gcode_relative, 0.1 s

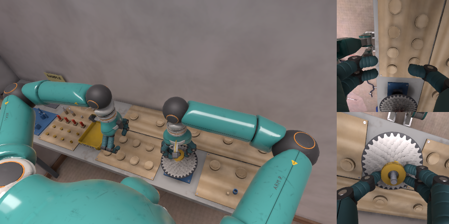R 339 -49 121, -1 3 -100, -30 95 3, 39, tips 0 -29 146, 12 27 147, -12 27 147. L 309 172 140, -1 2 -100, 100 -1 -1, 45, tips 0 32 130, 12 -30 131, -12 -31 131. Base. Camera 13 -206 749, 59 31 -74, 36 -93 -10

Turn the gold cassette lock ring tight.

T1 G91 G1 X0.1 Y-0.4 Z0.0 A0.0 B0.0 C-4.0 S21.9
T1 M100 (thumb) 0.0 5.0 -2.0
T1 M100 (index) 0.0 -4.1 -2.2
T1 M100 (middle) 0.0 -3.4 -0.9
T2 G91 G1 X0.0 Y0.0 Z0.0 A0.0 B0.0 C0.0 S45.6
